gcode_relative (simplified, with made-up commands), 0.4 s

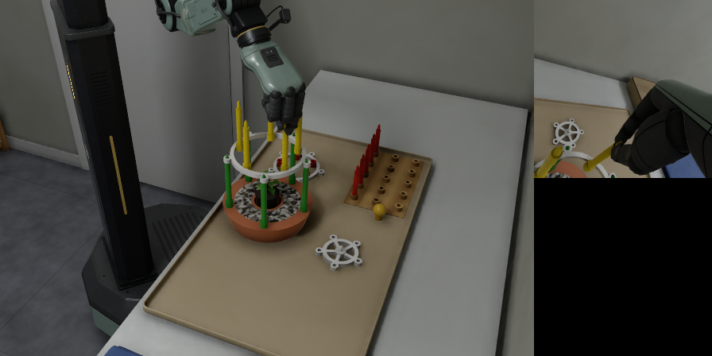R 159 -622 301, 2 -5 -100, 12 -99 5, 0, tips 20 47 148, 22 67 150, 8 54 76, -13 52 68. Base. Camera -276 -1494 907, 33 72 -60, 91 -41 0

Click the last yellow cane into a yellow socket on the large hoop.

G91 G1 X0.5 Y0.6 Z-3.1 A0.0 B0.0 C0.0 S0.3
M100 (thumb) -1.4 -3.5 0.9
M100 (index) 0.0 2.6 0.5
M100 (middle) 0.0 0.0 -1.2
